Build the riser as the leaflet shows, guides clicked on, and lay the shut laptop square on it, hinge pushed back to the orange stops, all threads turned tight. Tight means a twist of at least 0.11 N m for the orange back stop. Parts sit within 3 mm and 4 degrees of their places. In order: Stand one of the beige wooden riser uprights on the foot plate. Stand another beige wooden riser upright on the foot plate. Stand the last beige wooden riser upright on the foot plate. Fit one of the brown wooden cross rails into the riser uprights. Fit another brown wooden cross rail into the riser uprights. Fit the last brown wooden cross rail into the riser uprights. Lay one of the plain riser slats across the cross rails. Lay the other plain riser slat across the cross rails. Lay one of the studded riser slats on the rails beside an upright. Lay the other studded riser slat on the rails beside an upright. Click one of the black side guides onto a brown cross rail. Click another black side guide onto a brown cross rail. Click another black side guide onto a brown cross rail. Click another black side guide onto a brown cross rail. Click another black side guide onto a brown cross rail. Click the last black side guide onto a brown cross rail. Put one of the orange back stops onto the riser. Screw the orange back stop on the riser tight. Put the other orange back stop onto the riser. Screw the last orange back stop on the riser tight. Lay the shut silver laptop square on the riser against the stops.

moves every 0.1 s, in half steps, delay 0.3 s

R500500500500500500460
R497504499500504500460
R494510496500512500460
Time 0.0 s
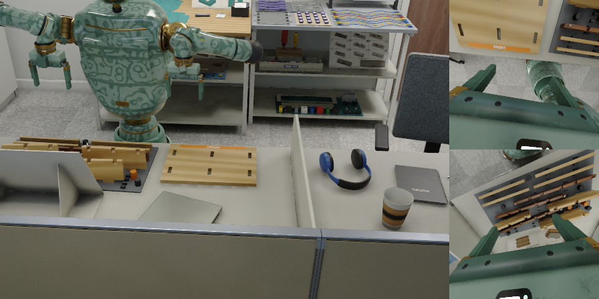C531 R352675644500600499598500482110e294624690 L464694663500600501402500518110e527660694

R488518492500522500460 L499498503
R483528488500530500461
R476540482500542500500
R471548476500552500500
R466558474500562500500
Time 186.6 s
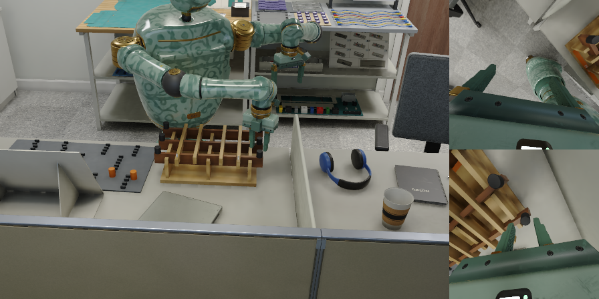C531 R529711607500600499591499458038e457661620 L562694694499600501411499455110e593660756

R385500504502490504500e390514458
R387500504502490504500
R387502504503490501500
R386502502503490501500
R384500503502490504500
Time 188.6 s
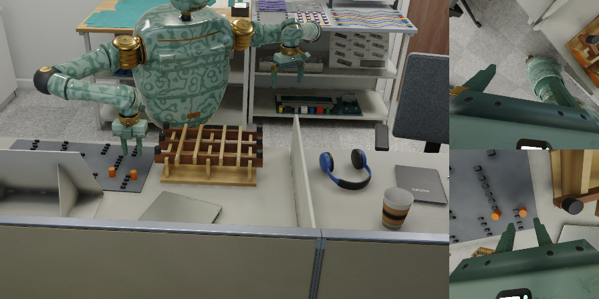C531 R422726607500600500600500491038e353663628 L562694694499600501411500454110e593660756

R500500500
hold
R500502500
R502516499
R502530499
R500542500500502500500
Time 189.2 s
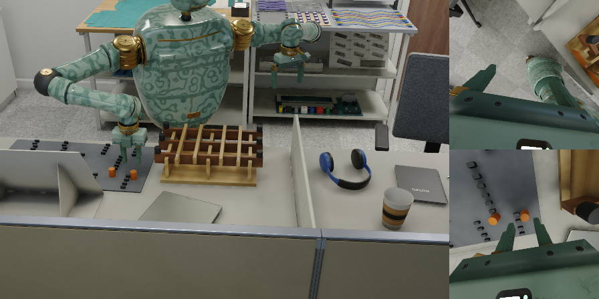C531 R422730607500600500600500491038e353664628 L562694694499600501411500455110e593660756

R499546498
R500542500
R500532500
R500518500
hold
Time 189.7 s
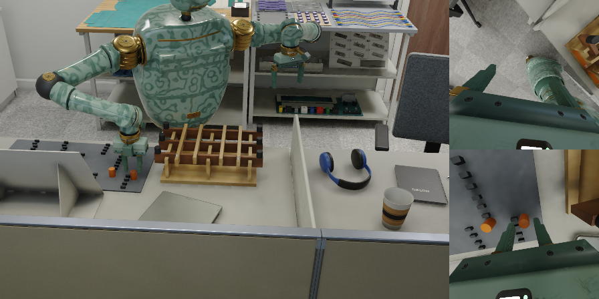C531 R422741606499600500600501490038e355668627 L562694694499600501411500455110e593660756

hold
hold
hold
R500498500500500500462
hold
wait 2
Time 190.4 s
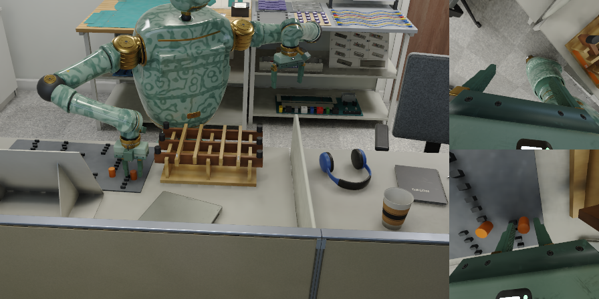C531 R422743606500600500600500490038e355669627 L562694694499600501411500455110e593660756

R499496503
R499476503
R500450500
R500424500
R502406499
R510398498
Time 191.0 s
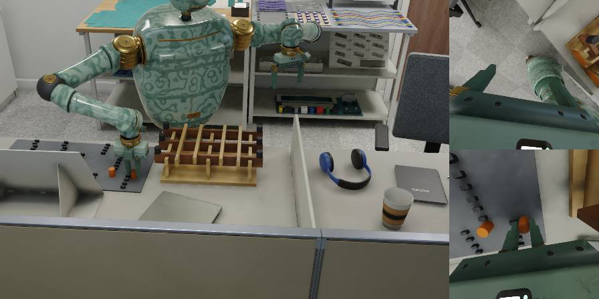C531 R422740607500600500600500490021e355667627 L562694694499600501411500455110e593660756

R523400498500498500500
R549414497500496500500
R573434495502494499500
R592460493501492502500
R601482491500492500500
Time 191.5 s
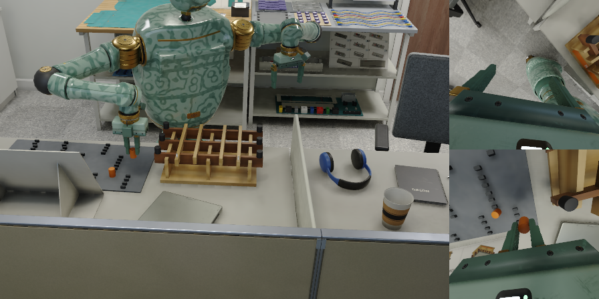C531 R426715606500600499600500491021e357661624 L562694694499600501411500455110e593660756

R606492491499492498500
R606496491499492498500
R607496493499492498500
R607496493499492498500
R606496491499492498500
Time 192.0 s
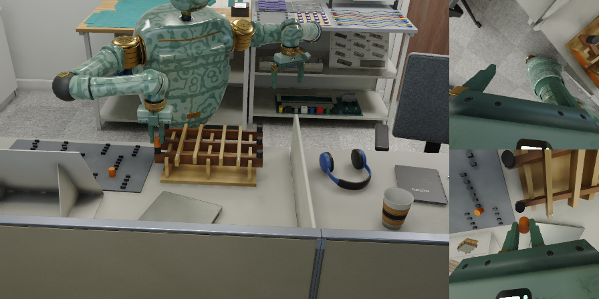C531 R451707604500600500600500498021e382661609 L562694694499600501411500455110e593660756

R606496491499492498500
R606496491499492498500
R607496493497492499500
R607498493497492497500
R606498491498492496500
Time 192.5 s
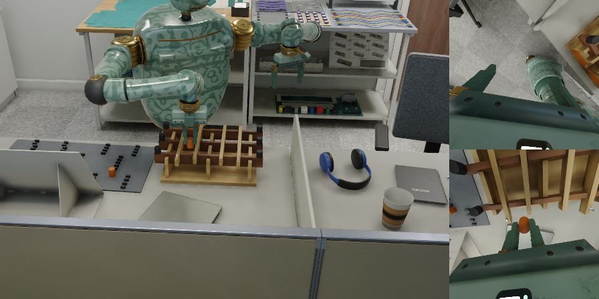C531 R480706602499600501600501506021e410659604 L562694694499600501411500455110e593660756

R603498490499492498500
R597502491499492498500
R568516495498494496500
R536530497
R512526497
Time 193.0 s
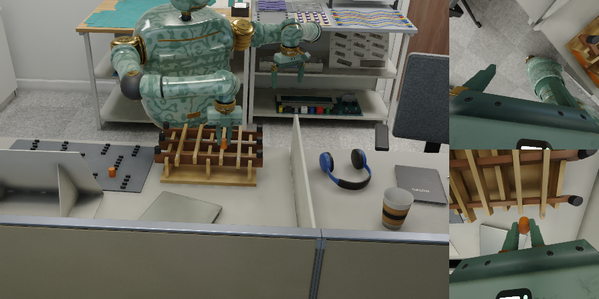C531 R508705601499600501599501513021e438656610 L562694694499600501411500455110e593660756

hold
hold
hold
R497506499
R497512499500498500500
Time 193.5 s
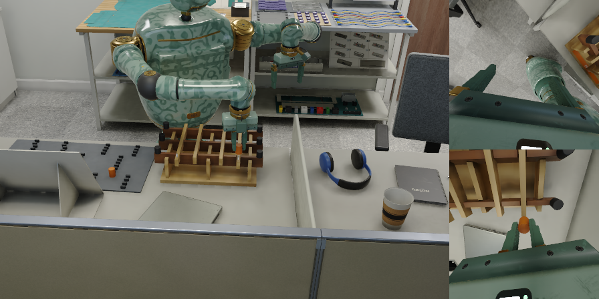C531 R515710600501600500599499515021e442658611 L562694694499600501411500455110e593660756

R498514501
R500510500
R500508500
R498508501
R498510501
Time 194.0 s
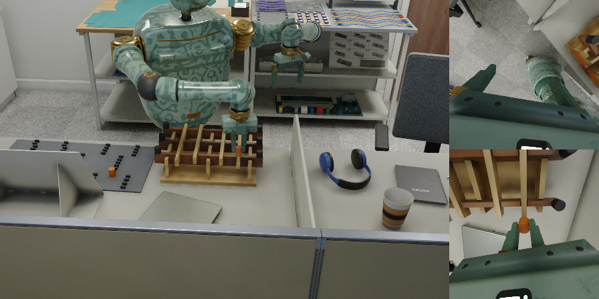C531 R515713600501600500599499516021e442660611 L562694694499600501411500455110e593660756

R498510501
R501510502
R501508502
hold
hold
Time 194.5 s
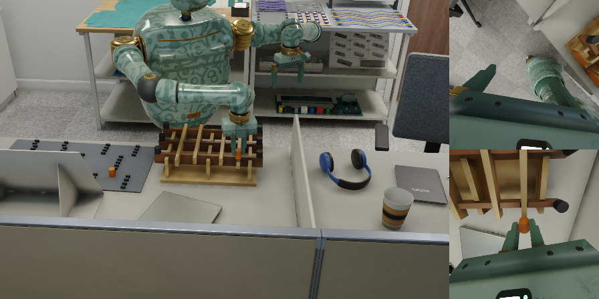C531 R515715600501600500599499515021e442662611 L562694694499600501411500455110e593660756

R498504501498544501500e500518500
R498504501498590501500
R501504502498608501500
R501504502498610501500
R501504502498610501500
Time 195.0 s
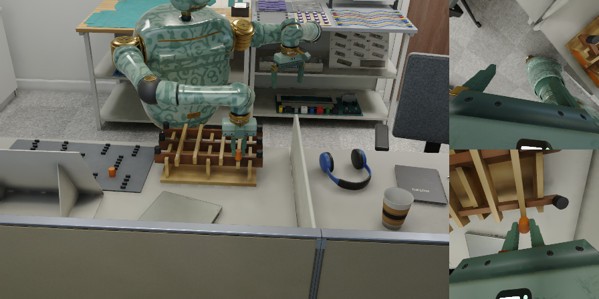C531 R514715600500600500599500484021e442664612 L562694694499600501411500455110e593660756

R501504502499610498500
R501504502499610498500e498508501
R501504502498610501500
R501504502498610501500e500504500
R500504500497610499500
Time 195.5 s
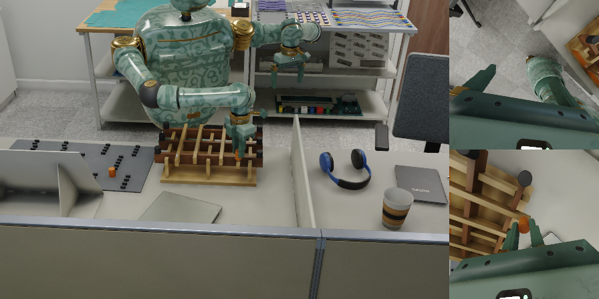C531 R515716600500600500540500408021e443667612 L562694694499600501411500455110e593660756

R498504501497610499500e497502499
R500504500498610501500
R500504500498608501500e500500500
R500504500498608501500
R500504500498610501500e498504501
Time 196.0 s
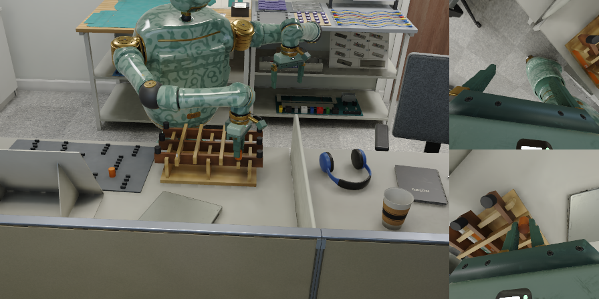C531 R515716600500600500444500417021e443667613 L562694694499600501411500454110e593659756

R500504500498610501500e498496501
R497504499497610499500
R497504499498610501500e497502499
R497504499498610501500
R500504500498610501500e501500502
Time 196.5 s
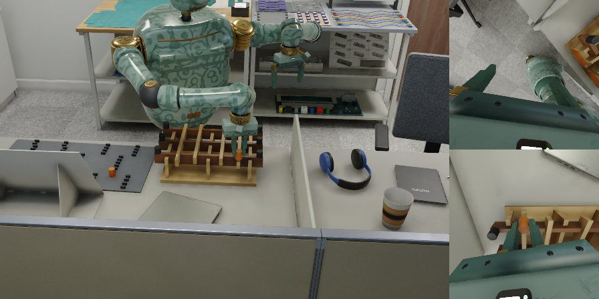C531 R515716600500600500400500502021e443667612 L562694694499600501411500454110e593660756

R497504499498610501500
R497504499500610500500e500502500
R497504499500610500500e499498498
R497504499498608501500
R498504501498610501500
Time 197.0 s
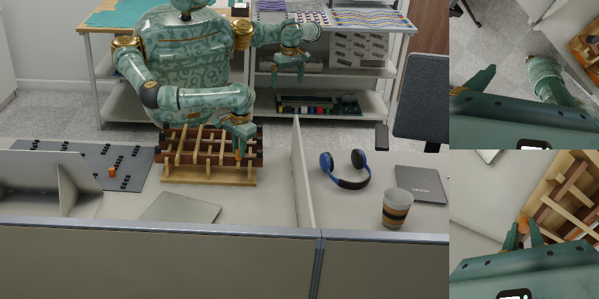C531 R515716600501600500458500591021e443668612 L562694694499600501411500455110e593660756

R498504501498602501500
R498504501500564500500
R498504501500526500500
hold
hold
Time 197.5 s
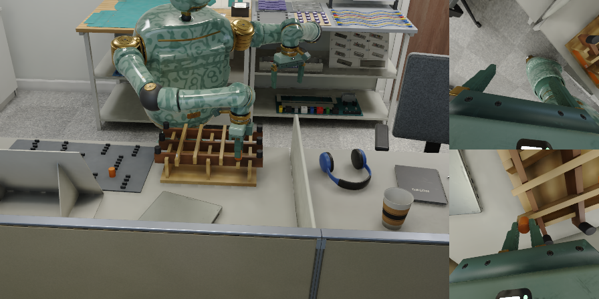C531 R515716600500600500532500595021e443670613 L562694694499600501411500455110e593660756

R500504500501500502510
R500504500501500502509
hold
R498498501
R498496501499492498500
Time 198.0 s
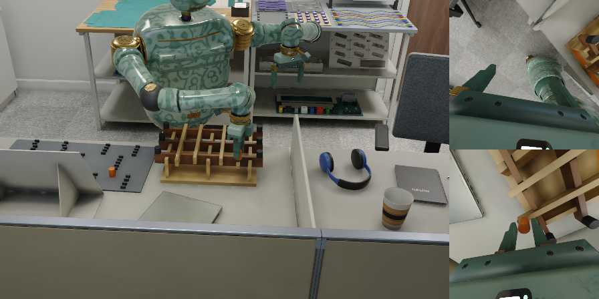C531 R515716600500600501535500594031e444670613 L562694694499600501411500455110e593660756

R498498501500454500500
R500500500500416500500
R500500500500396500500
R498498501500392500500
R498498501500392500500
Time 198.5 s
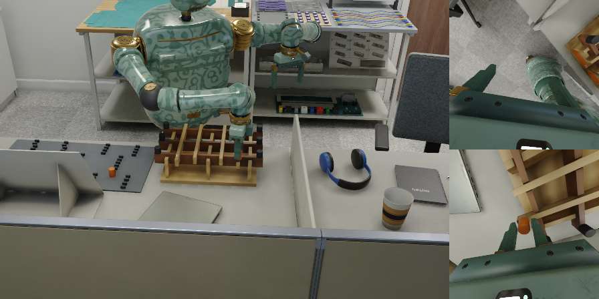C531 R515716600500600500503500600030e443668613 L562694694499600501411500455110e593660756

R500498500502392499500
R500498500503392501500
R500498500500392500500
R499500503500392500500
R498498501502392499500
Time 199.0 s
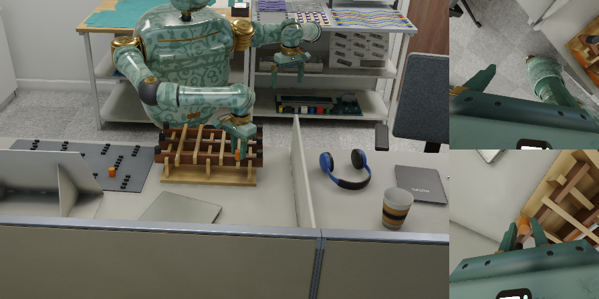C531 R515716600500600500412500548030e443663612 L562694694499600501411500455110e593660756

R498498501502392499500
R500498500500392500500
R501500502500392500500e500492500
R499498503502392499500
R498500501502392499500
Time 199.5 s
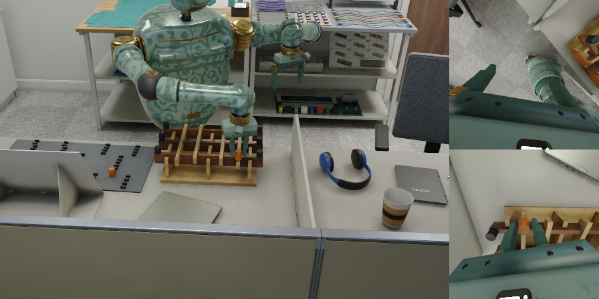C531 R515716600500600500408500461030e443658612 L562694694499600501411500455110e593660756

R498498501502392499500
R498498501500392500500
R500498500500392500500
R500500500502392499500
R498498501502392499500
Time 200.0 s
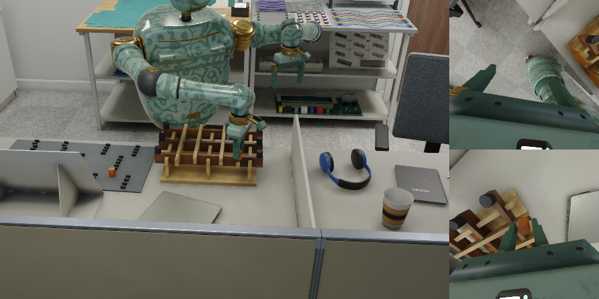C531 R515716600500600500493500400030e443655611 L562694694499600501411500455110e593660756

R498498501502392499500
R498500501500392500500
R500498500500392500500
R500498500500392500500
R500498500502392499500
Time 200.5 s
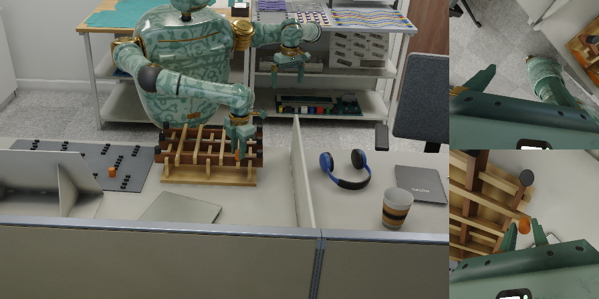C531 R515716600500600500574500433030e443652612 L562694694499600501411500455110e593660756

R498500501502398499500
R498498501500436500500
R498498501500476500500
R500500500
hold
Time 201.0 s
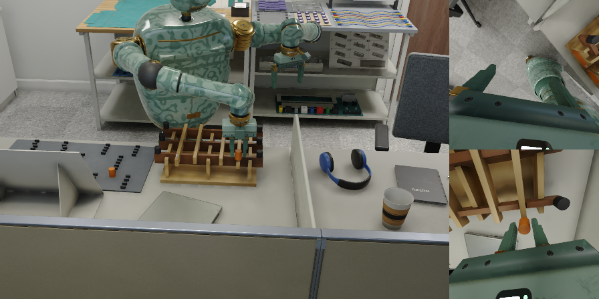C531 R515716600500600500599500514030e443649612 L562694694499600501411500455110e593660756

hold
R498498501500500500485
hold
hold
hold
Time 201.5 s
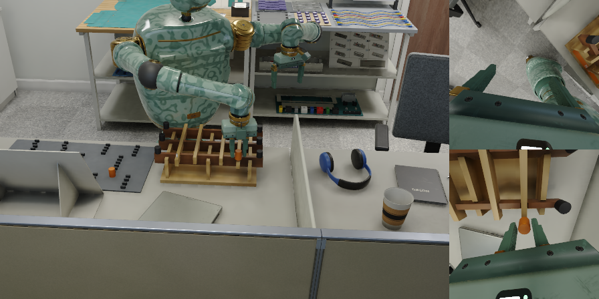C531 R515716600500600500599500516022e444649612 L562694694499600501411500455110e593660756

R500498500500508500500
R501498502498546501504e500510500
R499500503498584501500
R498500501500604500500
R498500501500608500500
R500500500498608501500
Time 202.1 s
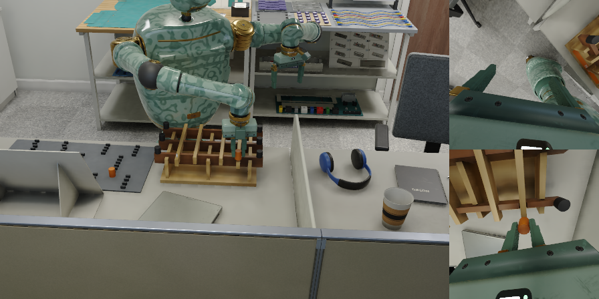C531 R515716600500600500599500484022e444651612 L562694694499600501411500454110e593660756

R501500502498608501500
R501500502497608499500
R500500500497610499500
R498500501498608501500
R500500500498608501500
